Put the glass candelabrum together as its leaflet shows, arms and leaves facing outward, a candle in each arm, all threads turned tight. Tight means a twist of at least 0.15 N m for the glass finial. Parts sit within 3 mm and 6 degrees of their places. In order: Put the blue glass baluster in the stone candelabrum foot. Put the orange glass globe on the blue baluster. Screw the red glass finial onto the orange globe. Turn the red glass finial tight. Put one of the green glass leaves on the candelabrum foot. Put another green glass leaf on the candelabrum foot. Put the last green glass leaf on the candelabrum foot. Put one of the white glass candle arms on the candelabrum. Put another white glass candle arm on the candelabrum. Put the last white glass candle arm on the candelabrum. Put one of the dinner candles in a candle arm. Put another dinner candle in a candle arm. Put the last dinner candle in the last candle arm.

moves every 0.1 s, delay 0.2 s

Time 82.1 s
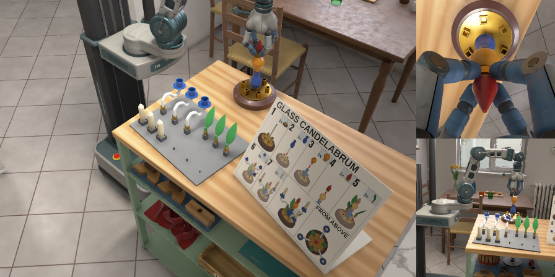C546 R544705556501600500596500526020t500480656i519500655m500518655r481500655e478637587

R499502501501556501500
R499502501500557501500
R499502501500557500500
R499502501500556500500
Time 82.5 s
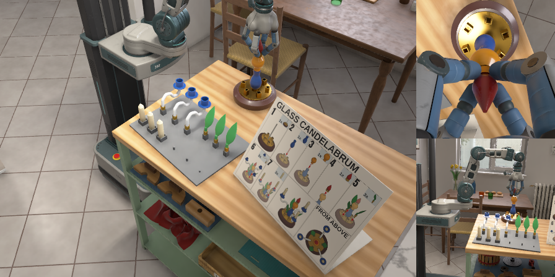C546 R544705556500600500580500439020t500479655i519500655m500518655r481500655e480637591

R499502501500556500500
R500502501501556501500
R500502501501556501500
R500502502500556500500
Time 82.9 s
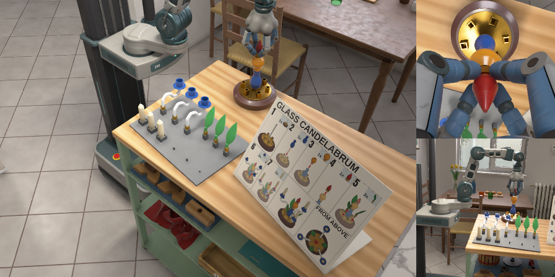C546 R544705556501600500520500402020t500479655i519500656m500518655r481500655e481637593

R500502502500557500500
R500502502500556500500
R501502501500556501500
R501502501500556501500
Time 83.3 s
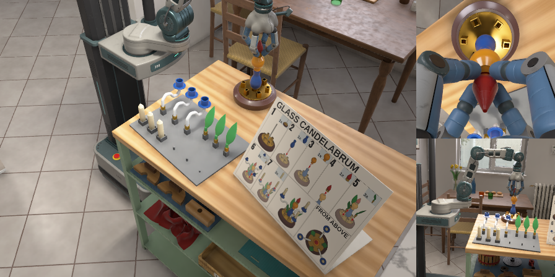C546 R543705556501600500442500418020t500479655i519500656m500518655r481500655e483637596

R501502501500556500500
R501502501500555500500
R501502501500547500500
R501502501500537500500
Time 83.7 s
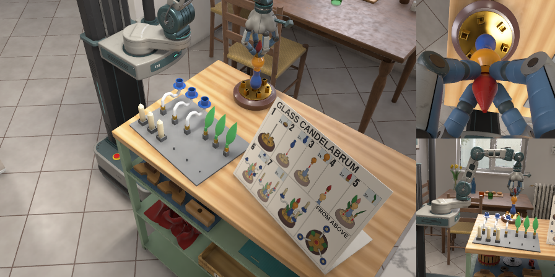C546 R543705556500600500401500486020t500479655i519500656m500518655r481500655e485638599

R501502501500521500500
R501502500500508500500
hold
hold
